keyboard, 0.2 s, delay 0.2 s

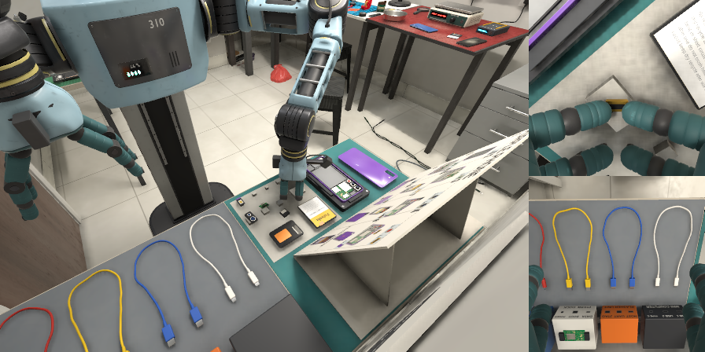R -255 250 246, 0 100 0, 83 0 56, 112, tips 19 -66 131, 19 66 131, -19 66 131, -19 -66 131. L 57 531 460, 0 100 0, -10 0 -100, 6, tips 19 11 109, 19 -11 109, -19 -10 109, -19 11 109. Base. Camera 1297, -2 71 70, 100 3 0

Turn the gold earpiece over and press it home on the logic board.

L> x2 thumb 0 -3 -1 index 0 4 -1 middle 0 -1 -2 ring 0 1 -1
